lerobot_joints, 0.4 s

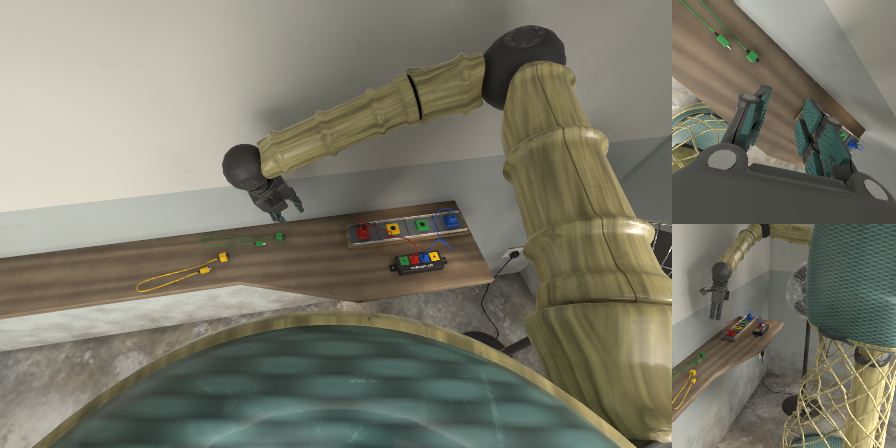R joints 97 9 70 111 74 84 72, 613 139 222, 31 -18 -93, 47 -82 32, 43. Torso joints 806. Head 1 55. Camera 122 2 844, 58 1 -81, 2 -100 0
{"j1.pos": 97.0, "j2.pos": 9.0, "j3.pos": 69.8, "j4.pos": 110.6, "j5.pos": 74.2, "j6.pos": 84.1, "j7.pos": 72.4, "grip.pos": 38, "t1.pos": 805.6, "pan.pos": 1.1, "tilt.pos": 54.5}

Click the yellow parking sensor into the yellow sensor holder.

{"j1.pos": 92.7, "j2.pos": 1.2, "j3.pos": 72.4, "j4.pos": 97.6, "j5.pos": 85.3, "j6.pos": 82.8, "j7.pos": 39.7, "grip.pos": 38, "t1.pos": 811.9, "pan.pos": 1.3, "tilt.pos": 54.5}
